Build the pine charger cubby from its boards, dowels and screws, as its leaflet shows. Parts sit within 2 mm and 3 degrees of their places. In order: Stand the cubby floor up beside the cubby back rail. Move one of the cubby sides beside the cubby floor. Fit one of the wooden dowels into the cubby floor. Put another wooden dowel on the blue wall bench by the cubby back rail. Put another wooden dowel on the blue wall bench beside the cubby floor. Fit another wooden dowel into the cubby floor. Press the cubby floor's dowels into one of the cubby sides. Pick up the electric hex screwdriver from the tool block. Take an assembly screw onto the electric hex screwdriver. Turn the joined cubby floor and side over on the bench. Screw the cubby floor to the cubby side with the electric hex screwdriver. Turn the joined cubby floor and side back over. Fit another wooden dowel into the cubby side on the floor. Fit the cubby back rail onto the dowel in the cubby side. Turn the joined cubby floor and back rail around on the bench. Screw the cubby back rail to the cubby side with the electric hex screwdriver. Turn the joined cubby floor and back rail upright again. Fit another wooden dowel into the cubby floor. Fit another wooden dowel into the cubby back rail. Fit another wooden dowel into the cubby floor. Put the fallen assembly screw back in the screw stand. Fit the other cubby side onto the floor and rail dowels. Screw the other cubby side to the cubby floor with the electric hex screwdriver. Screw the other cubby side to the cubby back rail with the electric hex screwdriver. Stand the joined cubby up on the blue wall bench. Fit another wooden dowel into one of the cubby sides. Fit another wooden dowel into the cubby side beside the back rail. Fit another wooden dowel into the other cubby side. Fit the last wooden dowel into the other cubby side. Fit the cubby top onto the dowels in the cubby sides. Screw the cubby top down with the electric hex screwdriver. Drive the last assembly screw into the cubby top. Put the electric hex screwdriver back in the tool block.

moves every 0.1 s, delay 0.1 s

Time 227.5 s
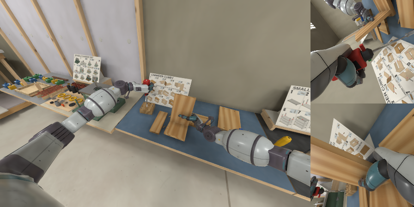C539 R554648397410501543540543581012t518539653i531568654m506573654e633583262 L493603441560507580420505560000t514449643i528460632m508459598e384605318 E522538

R505505512481501507500i491478489
R502504503483503508500
R498504494484505508500t510542482i492477488
R494503487487506508500i500479490
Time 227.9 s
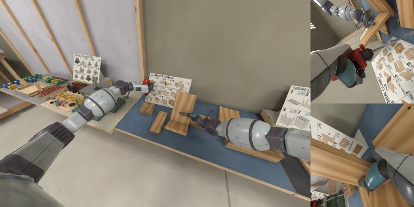C539 R557648401411501545535565567012t519538653i529568654m506574654e630566274 L493603441560507580420505560000t514449643i528460632m508459598e385605318 E522538

R493501486490505507500t512542482i502480491e510506487
R494496488493505506500i499478490e511508485
R491493487493505506500i493476488e508499491
R489495482491506508500e502475505
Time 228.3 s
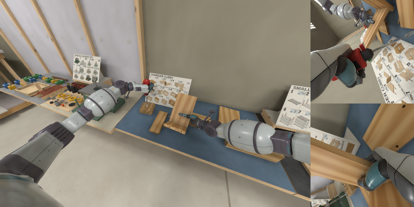C539 R555649397415499552532578554012t521538653i536568654m506574655e633568269 L493603441560507580420505560000t514449643i528460632m508459598e384605318 E522538

R488493481489507509500e497458513
R489494479488508510500t515540483i499477489m501482492e494457514
R490495478487509511500i501478490e494462512
R489494477486509511500e494465510
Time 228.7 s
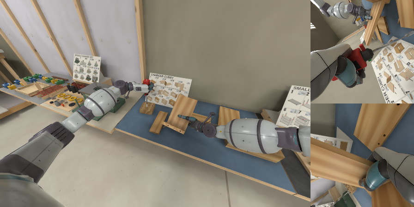C539 R551647390421496561527587540012t516539652i526569654m506574655e633555272 L493603441560507580420505560000t514449643i528460632m508459598e384605318 E522538

R489493478486509511500t516540483i504479491
R489491479486509511500i504477490
R488493479486509511500
R488493479487509511500t510538483i503473488
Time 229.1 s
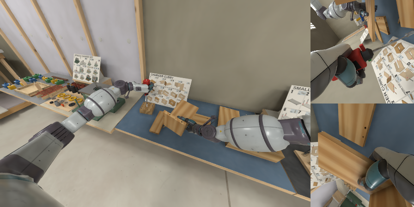C539 R547645381430497572517596521011t522541653i526573655m506572654e630542275 L493603441560507580420505560000t514449643i528460632m508459598e384605318 E522538

R489492480487510512500t507537484i500471487m500486493
R490492480488510513500
R490492481489509514500
R490493481491509515500t503537483i498470486
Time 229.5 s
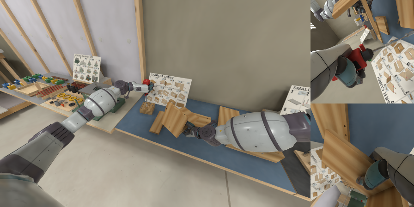C539 R543642373442499581502600502010t527541653i531574655m506571654e630534276 L493603441560507580420505560000t514449643i528460632m508459598e384605318 E522538

R490493481493509515500
R491493481494509516500
R492493482494509516500
R492495481494509516500t502536484
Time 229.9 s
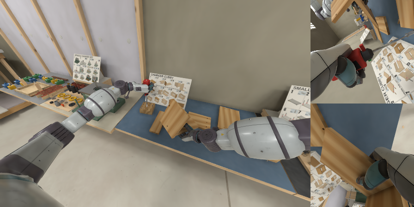C539 R539640366454497589480598492010t527542653i529574655m506571654e634538271 L493603441560507580420505560000t514449643i528460632m508459598e384605318 E522538

R492495481495509516500
R493496482495509516500
R493496483495508515500
R495497487496506511500t500536484
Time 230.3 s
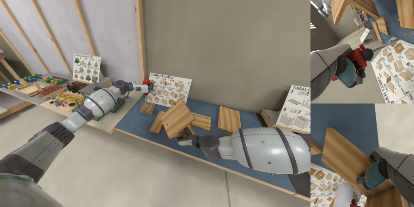C539 R537638359467496594457590489010t527542653i529574655m506570654e640548263 L493603441560507580420505560000t514449643i528460632m508459598e384605318 E522538

R498498494
hold
Rt499536484
R500499499
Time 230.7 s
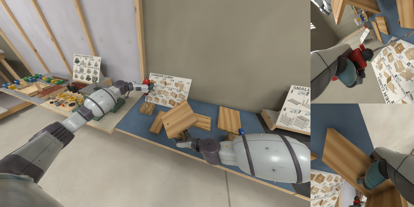C539 R536638356473497596448585489010t527542653i529574655m506570654e642553259 L493603441560507580420505560000t514449643i528460632m508459598e384605318 E522538

R504494493499503504500t498536484
R509488484497507511500
R513485479495509515500
R513485478495509515500t497536484e517513465
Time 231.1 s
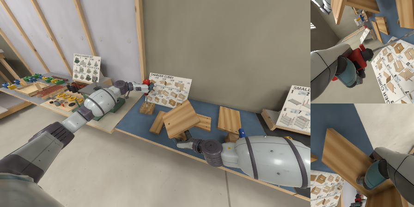C539 R538636353478497597442581489010t527541653i529574655m506570654e645555254 L493603441560507580420505560000t514449643i528460632m508459598e384605317 E522538

R512490483496508515500e514516467
R510497488497506514500e512524466
R512499495497503515500t496535484e510531462
R515495500498501517500e509535457
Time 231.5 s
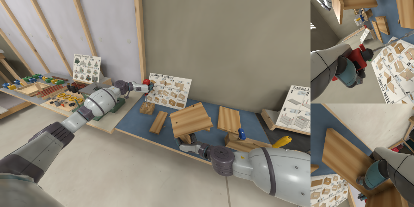C539 R543633347490500599425566492010t527541653i529574655m506570654e651563241 L493603441560507580420505560000t514449643i528460632m508459598e384605318 E522538

R517495502499500518500e506535457
R515495502500499516500e502537460
R513496502500499514500t496536485e498540462
R512498503500500513500e494543464
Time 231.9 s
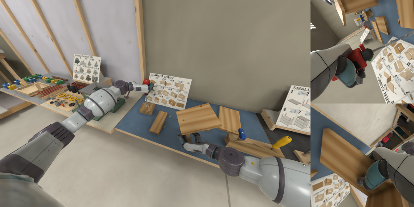C539 R549631347491501600412546492011t525541653i529573655m506570654e654576225 L493603441560507580420505560000t514449643i528460632m508459598e384605318 E522538

R512498503500500512500
R512498503500500512500t496537484
R513498502499500513500
R514499503499500514500e482544470
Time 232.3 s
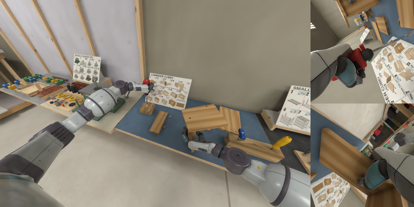C539 R554631348490501600405530490011t524540653i529572655m506570654e651592211 L493603441560507580420505560000t514449643i528460632m508459598e384605318 E522538

R515499504500500515500e480542473
R517500504500501517500e477542476
R516500504500501515500t496538484i500473488
R509499502500501509500
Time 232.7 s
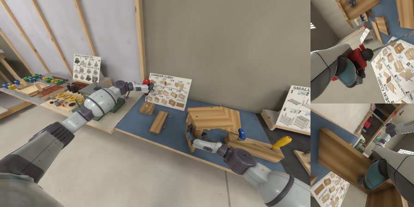C539 R560631350490501599401508490011t523540653i529572654m506570654e643608201 L493603441560507580420505560000t514449643i528460632m508459598e384605318 E522538

hold
R499499500
hold
hold
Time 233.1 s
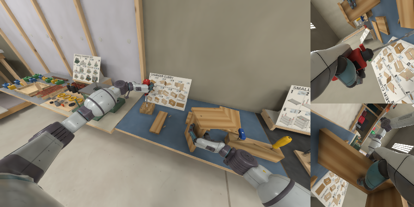C539 R563631350490501600400500490011t523539653i529571654m506570654e640613198 L493603441560507580420505560000t514449643i528460632m508459598e384605318 E522538

R494500499501503500500
R490500497501506500500t495538483
R491500497
hold
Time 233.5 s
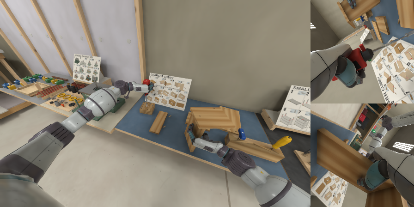C539 R561631350494500600400499494011t522539653i529571654m506571654e639615198 L493603441560507580420505560000t514449643i528460632m508459598e384605318 E522538

R499500499500501499500
hold
hold
hold
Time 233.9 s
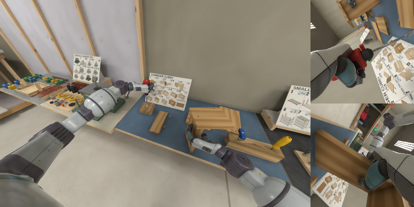C539 R560632350496500600400500496011t521539653i529570654m506571654e638615197 L493603441560507580420505560000t514449643i528460632m508459598e384605318 E522538

R501500498501503500500
R502500498501505500500
hold
hold
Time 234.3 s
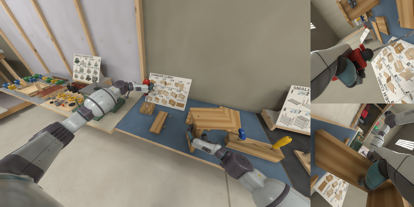C539 R560632350500500600400499500011t521539653i529570654m506571654e637617196 L493603441560507580420505560000t514449643i528460632m508459598e384605318 E522538

hold
R501500498500503499500
R502500498500505499500
R502500497
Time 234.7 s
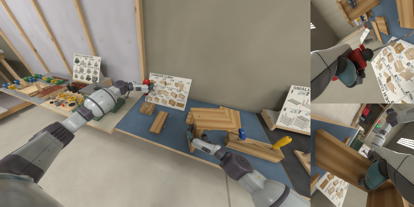C539 R561632349503500600400500503011t521539653i529570654m506571654e637617195 L493603441560507580420505560000t514449643i528460632m508459598e384605318 E522538

R501500498
hold
hold
L512489485500503500500
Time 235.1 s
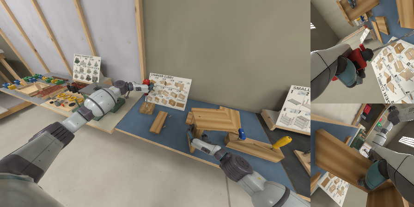C539 R562632349505500600400500505011t521539653i529570654m506571654e636618195 L493603441560507580420505560000t514449643i528460632m508459598e384605318 E522538

L524478470499506500500
L531472461499507500500
L530472461499507501500
L530473461499507500500
